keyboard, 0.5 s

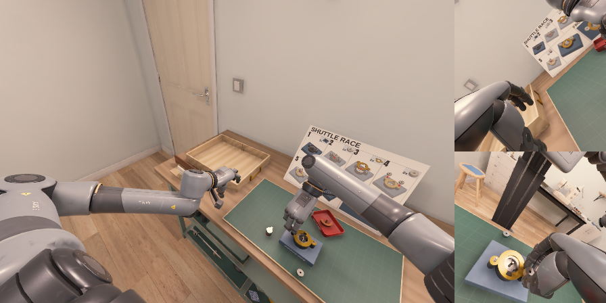R 242 564 344, 1 100 0, -80 0 -60, 10, tips 16 34 123, 25 61 124, 6 60 124, -13 40 62. L 7 515 484, 13 94 32, -64 33 -70, 69, tips 16 -4 124, 27 -89 125, 6 -89 125, -13 -40 67. Camera 1440, 0 57 82, 100 0 0

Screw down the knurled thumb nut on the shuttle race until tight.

R> s1 e37 x10 thumb -1 -10 6 index 0 4 1 middle 0 4 2 ring 0 1 -3
